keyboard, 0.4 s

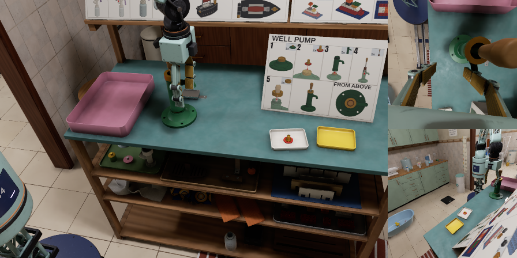R -113 764 1036, -1 100 0, 35 0 94, 107. Base. Camera 935, -7 67 74, 99 11 0

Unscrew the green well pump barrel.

> a1 r40 w7
